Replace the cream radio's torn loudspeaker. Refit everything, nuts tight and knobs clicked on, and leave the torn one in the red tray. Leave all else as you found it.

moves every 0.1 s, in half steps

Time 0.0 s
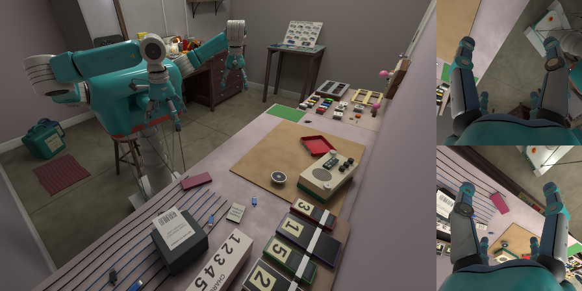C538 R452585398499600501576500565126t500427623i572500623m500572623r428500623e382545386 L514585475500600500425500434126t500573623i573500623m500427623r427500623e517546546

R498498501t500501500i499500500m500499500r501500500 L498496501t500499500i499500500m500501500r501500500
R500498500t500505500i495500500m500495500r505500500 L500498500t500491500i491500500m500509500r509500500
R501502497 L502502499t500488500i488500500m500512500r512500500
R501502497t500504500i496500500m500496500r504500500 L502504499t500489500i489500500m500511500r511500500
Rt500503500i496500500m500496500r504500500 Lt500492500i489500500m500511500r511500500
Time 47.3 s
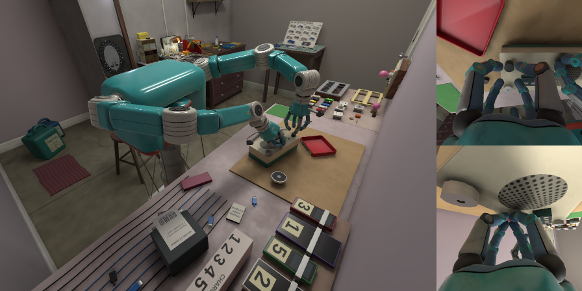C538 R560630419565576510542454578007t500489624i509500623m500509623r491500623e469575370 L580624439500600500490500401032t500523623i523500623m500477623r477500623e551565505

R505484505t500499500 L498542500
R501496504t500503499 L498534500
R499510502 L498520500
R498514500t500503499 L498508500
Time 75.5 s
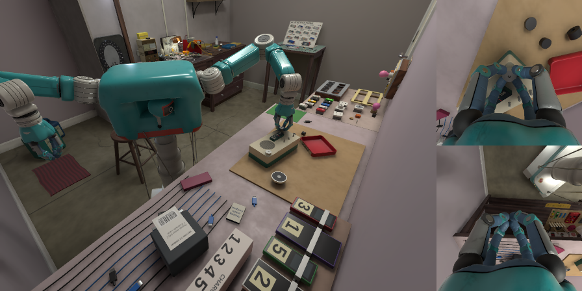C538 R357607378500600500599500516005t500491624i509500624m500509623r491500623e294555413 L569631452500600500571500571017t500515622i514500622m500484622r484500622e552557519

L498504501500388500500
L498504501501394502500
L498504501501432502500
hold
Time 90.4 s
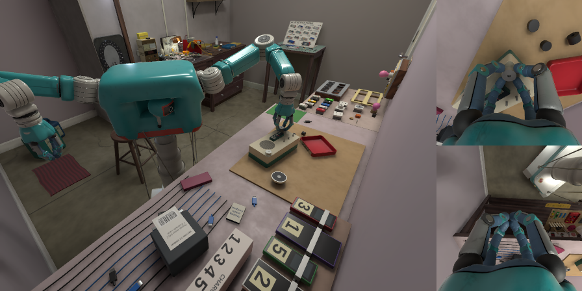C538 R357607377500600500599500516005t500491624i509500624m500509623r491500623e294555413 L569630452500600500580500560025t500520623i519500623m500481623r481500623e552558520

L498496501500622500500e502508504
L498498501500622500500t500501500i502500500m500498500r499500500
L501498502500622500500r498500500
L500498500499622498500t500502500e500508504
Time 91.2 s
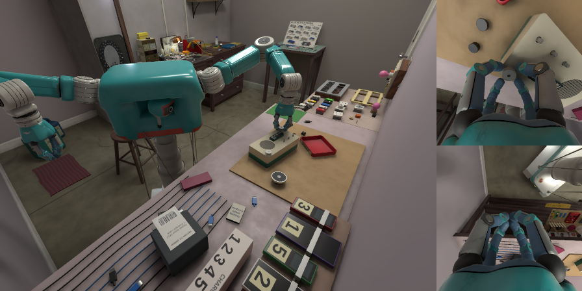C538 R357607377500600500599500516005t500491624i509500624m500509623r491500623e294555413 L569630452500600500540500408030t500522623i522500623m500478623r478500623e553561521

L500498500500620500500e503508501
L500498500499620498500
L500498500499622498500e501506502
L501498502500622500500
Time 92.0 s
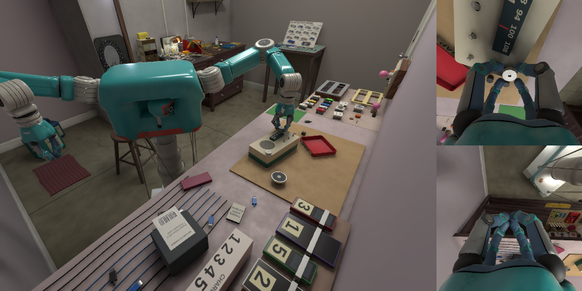C538 R357607377500600500599500516005t500491624i509500624m500509623r491500623e294555413 L569630452500600500402500482030t500522623i522500623m500478623r478500623e553563521

L501496502500620500500
L500498500500622500500e501506502
L499498498500622500500
L500500500500622500500
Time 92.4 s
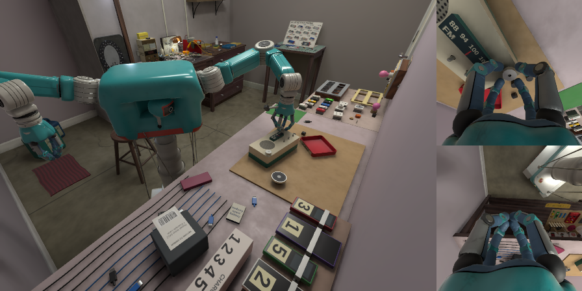C538 R357607377500600500599500516005t500491624i509500624m500509623r491500623e294555413 L569630452500600500424500565030t500522623i522500623m500478623r478500623e553564521

L499500503500614500500e501506502
L499500503500570500500
L500498500500526500500
hold
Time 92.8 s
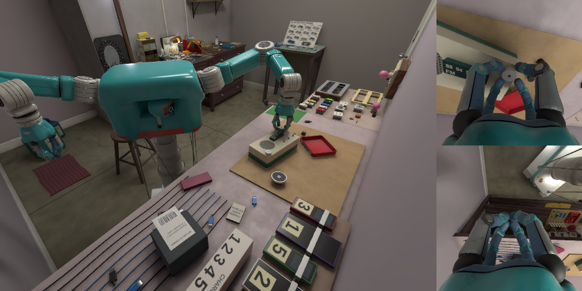C538 R357607377500600500599500516005t500491624i509500624m500509623r491500623e294555413 L569630452500600501468499595030t500522623i522500623m500478623r478500623e554565522

hold
L501500502500496500500t500497501i495500500m500504500r504500500
L501502502500494500500t500496501m500505500r505500500
L498500501500492500500t500496500i495500500m500505500
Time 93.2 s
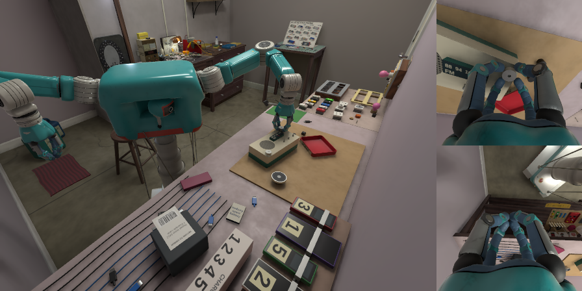C538 R357607377500600500599500516005t500491624i509500624m500509623r491500623e294555413 L569631452500600501467499594025t500520623i519500623m500481623r480500623e554565521

L498498501500484500500t500494500i495500500m500505500r505500500
L501498502500446500500t500497499i497500499m500503499r502500499
L501498502500406500500t500495497i492500496m500508496r508500496e499498503
L500498500500386500500t500492495i487500493m500513493r512500494
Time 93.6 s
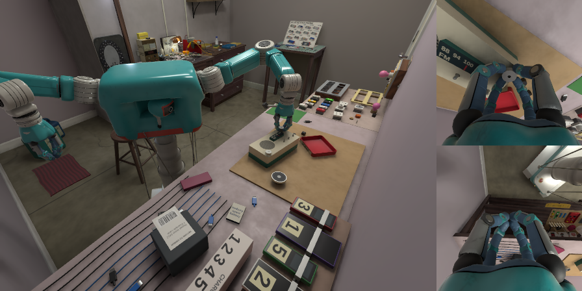C538 R357607377500600500599500516005t500491624i509500624m500509623r491500623e294555413 L569631452500600501434499575020t500517623i517500623m500483623r483500623e553564521

L500498500500380500500i487500493r512500494
L500496500500378500500t500491496i487500493m500513494r512500494e499498503
L500496500500378500500t500490495i485500492m500514493r514500493
L500496500500380500500t500489495i484500492m500516492r516500492
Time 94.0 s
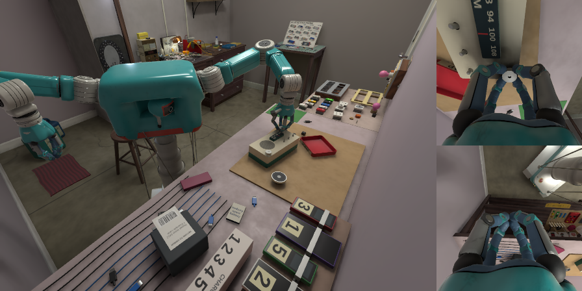C538 R357607377500600500599500516005t500491624i509500624m500509623r491500623e294555413 L569631452499600501400499495018t500516623i515500623m500485622r484500622e553563521

L498496501500380500500t500489494i484500491m500516491r516500491e498496501
L498496501500380500500
L498496501500380500500
L500498500500378500500e500498500
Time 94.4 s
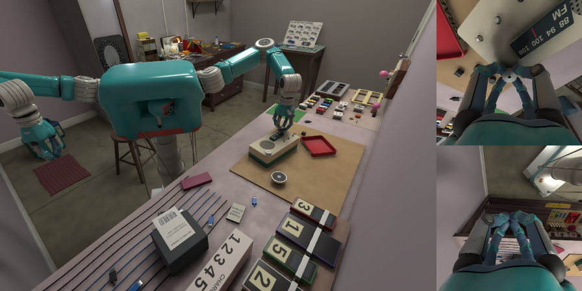C538 R357607377500600500599500516005t500491624i509500624m500509623r491500623e294555413 L569631452500600500441500420017t500516622i515500622m500485622r484500622e553562521

L500498500500378500500
L500498500500380500500
L498498501500380500500e499496498
L498498501500380500500
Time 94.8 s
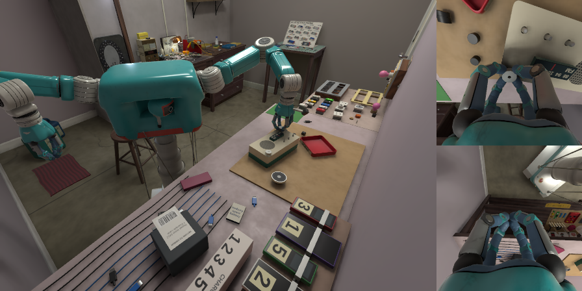C538 R357607377500600500599500516005t500491624i509500624m500509623r491500623e294555413 L569631452500600500526500403017t500516622i515500622m500485622r484500622e553561521

L500498500500380500500
L500498500500380500500e499496498
L500498500500378500500
L500496500500378500500
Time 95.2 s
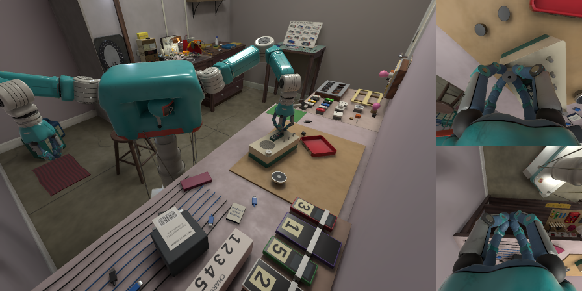C538 R357607377500600500599500516005t500491624i509500624m500509623r491500623e294555413 L569631452500600500592500460017t500516622i515500622m500485622r484500622e553560520

L500496500501380502500e501496497
L500498500501380502500
L501498502500380500500
L500498500500380500500e498496501
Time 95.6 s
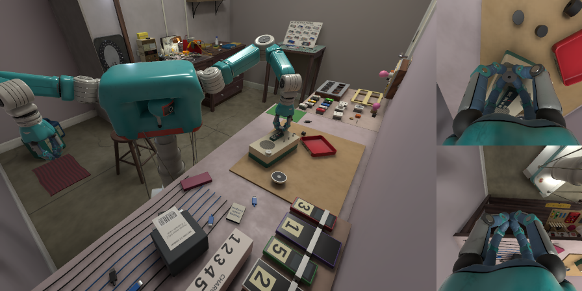C538 R357607377500600500599500516005t500491624i509500624m500509623r491500623e294555413 L569631452500600500589500546017t500516622i515500622m500485622r484500622e552558520

L498498501500380500500
L501498502500380500500
L501498502500386500500e499496498
L498498501500424500500
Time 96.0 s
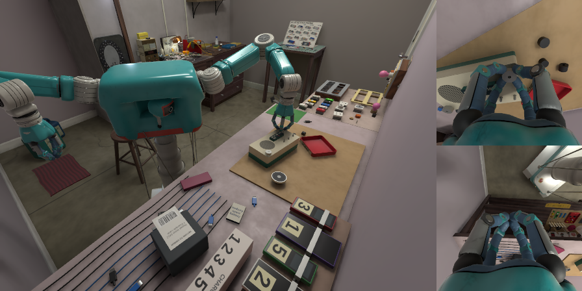C538 R357607377500600500599500516005t500491624i509500624m500509623r491500623e294555413 L569631452500600500522500598017t500516622i515500622m500485622r484500622e552557520

L500498500500466500500
hold
hold
L499490503
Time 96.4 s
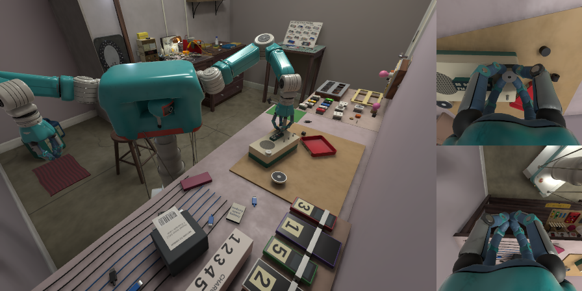C538 R357607377500600500599500516005t500491624i509500624m500509623r491500623e294555413 L569631452500600500507500600017t500516622i515500622m500485622r484500622e552557519

L499486503
L500488500
L500492500
L500494500
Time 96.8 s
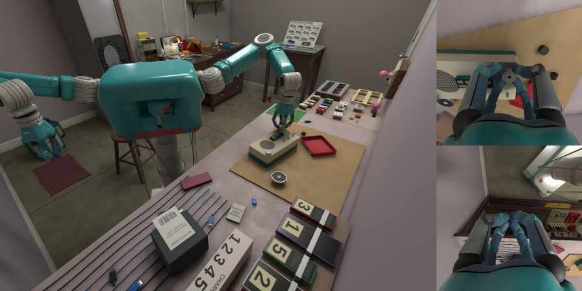C538 R357607377500600500599500516005t500491624i509500624m500509623r491500623e294555413 L569629452500600500507500600017t500516622i515500622m500485622r484500622e552557520

hold
hold
hold
L501490502
L502482504500506500500
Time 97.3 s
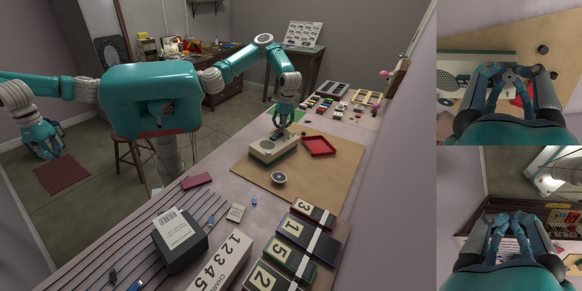C538 R357607377500600500599500516005t500491624i509500624m500509623r491500623e294555413 L569628452500600500507500600017t500516622i515500622m500485622r484500622e552557520

L505478506500522500500
L510478511500542500500
L515484517500564500500e494508514
L518492522500578500500e495512516
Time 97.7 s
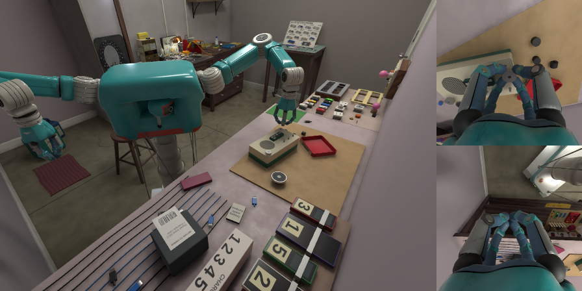C538 R357607377500600500599500516005t500491624i509500624m500509623r491500623e294555413 L571625454500600500536500593017t500516622i515500622m500485622r484500622e550557522

L521496523500586500500e495512516
L522498525500590500500
L524502524500590500500
L522506525499588498500
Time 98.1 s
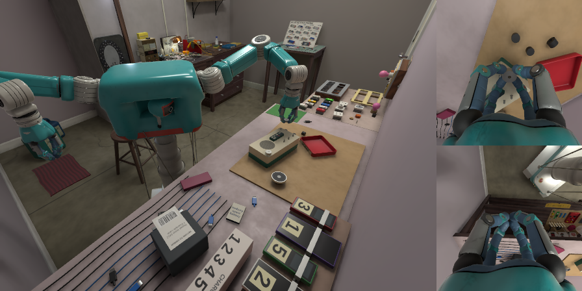C538 R357607377500600500599500516005t500491624i509500624m500509623r491500623e294555413 L576625460499600500585500552017t500516622i515500622m500485622r484500622e549559525

L521512523499588498500e497510511
L521516523502590499500e498514510
L523522522502590499500e499512507
L522524525500590500500e497508508
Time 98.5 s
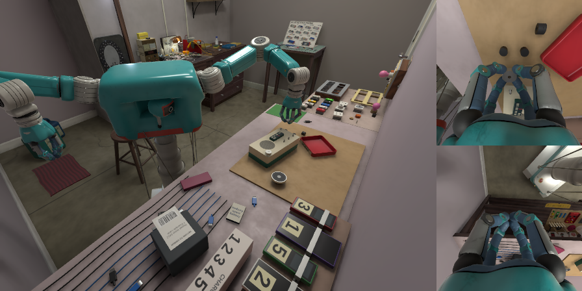C538 R357607377500600500599500516005t500491624i509500624m500509623r491500623e294555413 L581629464500600501599500489017t500516622i515500622m500485622r484500622e549561527

L522524525500590500500e497508508
L521524523499588498500e498508505
L523524522499588498500e498510505
L521522523500590500500e500510504
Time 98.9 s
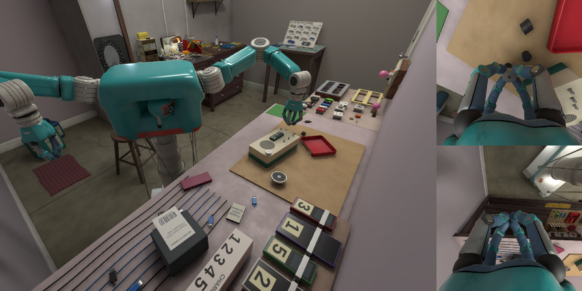C538 R357607377500600500599500516005t500491624i509500624m500509623r491500623e294555413 L585635469500600500572500431017t500516622i515500622m500485622r484500622e548563529

L522524525500590500500e503510501
L521524523500588500500e500508504
L517528520499576498500e503510501
L515530517500562500500
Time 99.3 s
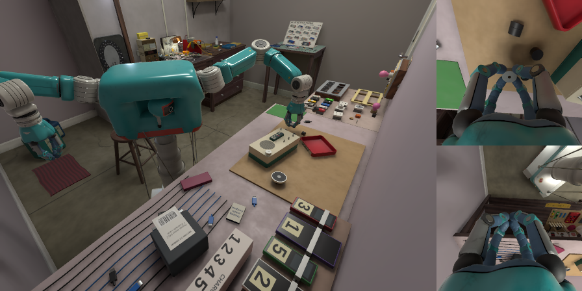C538 R357607377500600500599500516005t500491624i509500624m500509623r491500623e294555413 L590641474500600500518500402017t500516622i515500622m500485622r484500622e548565529

L510530511500540500500
L503526505500518500500e506488486
L499518503500506500500i483500491m501516491r515500493
L498508501
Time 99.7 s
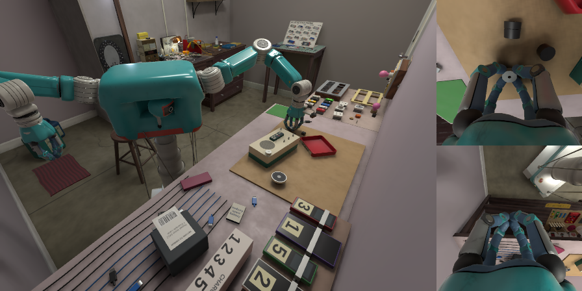C538 R357607377500600500599500516005t500491624i509500624m500509623r491500623e294555413 L591647475500600500499500400017t500516622i515500622m500485622r484500622e550564527

L500502500
hold
hold
L500504500
hold
L500506500
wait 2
L500504500t500494497i491500496m500508496r508500496
L500502500t500499500i499500500m500501500r501500500
L500500500t500502500i501500500m500499500r499500500
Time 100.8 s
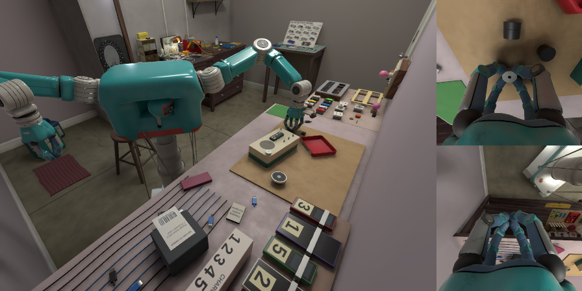C538 R357607377500600500599500516005t500491624i509500624m500509623r491500623e294555413 L591647475500600500498500400018t500516622i516500622m500484622r483500622e550564527

L500498500t500503500i503500500m500497500r497500500
L499490503t500504500i504500500m500496500r496500500
L498476501500502500500
L493458490500512500500i504500500m500497500r497500500
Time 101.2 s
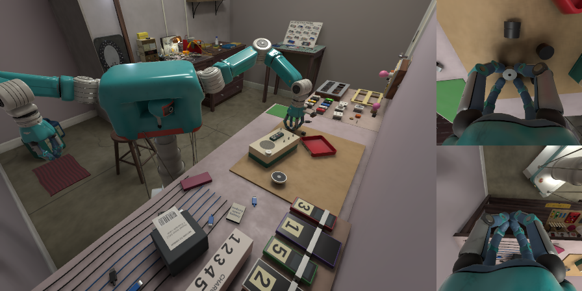C538 R357607377500600500599500516005t500491624i509500624m500509623r491500623e294555413 L591645476500600500498500400026t500520623i519500623m500481622r480500622e549563527

L486444478500526500500t500502500m500497500
L472438460500550500500i503500500r498500500
L460436444500570500500m500498501r498500501e506502495
L454438434500582500500t500501501i501500501e514506484
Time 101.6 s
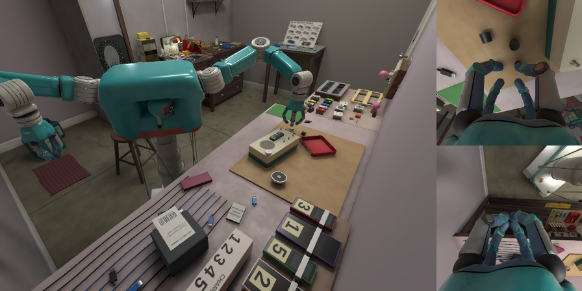C538 R357607377500600500599500516005t500491624i509500624m500509623r491500623e294555413 L585632467500600500464500407031t500522623i522500623m500478623r478500623e549563527

L451446428500588500500e520504474
L449462428500590500500e524502465
L449476428500592500500e527500457
L449488428500592500500
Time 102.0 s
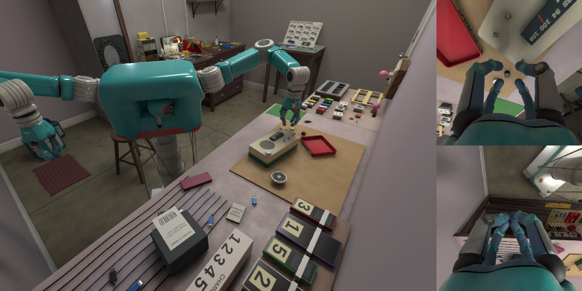C538 R357607377500600500599500516005t500491624i509500624m500509623r491500623e294555413 L575624452500600500414500450032t500523624i523500623m500477623r477500623e554563520

L448492426500592500500
L448494426498594501500
L449494428499594503500
L449496428500592500500
